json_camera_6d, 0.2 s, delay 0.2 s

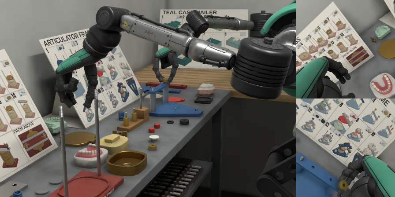R 60 -70 1660, 1 96 27, -93 -10 37, 14, tips 14 31 124, 24 60 125, 6 60 125, -11 43 56, -22 42 51. L -160 7 1122, 1 96 27, 92 10 -37, 28, tips 15 -26 124, 23 -69 125, 6 -68 125, -10 -40 66, -21 -39 59. Base. Camera 479, -1 -96 -27
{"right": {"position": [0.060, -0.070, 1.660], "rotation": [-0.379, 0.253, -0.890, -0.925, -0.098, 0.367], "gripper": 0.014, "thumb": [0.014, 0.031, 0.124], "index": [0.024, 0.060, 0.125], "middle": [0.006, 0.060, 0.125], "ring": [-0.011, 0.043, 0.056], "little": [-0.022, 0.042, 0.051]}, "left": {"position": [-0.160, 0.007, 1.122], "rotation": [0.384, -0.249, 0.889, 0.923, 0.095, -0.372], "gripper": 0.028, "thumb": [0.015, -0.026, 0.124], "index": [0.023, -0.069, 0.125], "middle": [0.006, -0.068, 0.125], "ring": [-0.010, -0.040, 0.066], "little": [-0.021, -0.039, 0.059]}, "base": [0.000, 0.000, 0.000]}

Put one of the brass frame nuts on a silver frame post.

{"right": {"position": [0.059, -0.068, 1.661], "rotation": [-0.955, 0.086, -0.285, -0.297, -0.259, 0.919], "gripper": 0.000, "thumb": [0.017, 0.042, 0.121], "index": [0.023, 0.055, 0.123], "middle": [0.005, 0.055, 0.122], "ring": [-0.011, 0.043, 0.056], "little": [-0.021, 0.042, 0.051]}, "left": {"position": [-0.160, 0.007, 1.122], "rotation": [0.384, -0.250, 0.889, 0.923, 0.095, -0.372], "gripper": 0.028, "thumb": [0.015, -0.026, 0.124], "index": [0.023, -0.069, 0.125], "middle": [0.006, -0.068, 0.125], "ring": [-0.010, -0.040, 0.065], "little": [-0.021, -0.039, 0.059]}, "base": [0.000, 0.000, 0.000]}
